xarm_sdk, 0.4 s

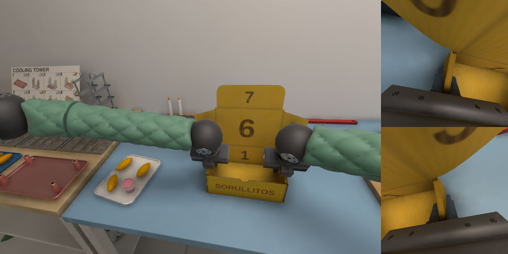R 811 -232 826, 47 3 -88, 7 -100 0, 9. L 796 -23 826, 47 4 -88, 7 -100 0, 9. Camera 304 -144 1310, 78 30 -55, 30 -95 -9
right.set_servo_cartesian([811.2, -232.1, 825.6, 179.9, -28.4, 4.0])
right.set_gripper_position(73)
left.set_servo_cartesian([796.3, -22.6, 825.6, -179.9, -28.1, 4.2])
left.set_gripper_position(72)

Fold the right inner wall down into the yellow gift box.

right.set_servo_cartesian([803.3, -236.7, 889.0, 180.1, -26.9, 5.9])
right.set_gripper_position(312)
left.set_servo_cartesian([789.4, -21.5, 880.3, -179.6, -26.7, 2.8])
left.set_gripper_position(360)
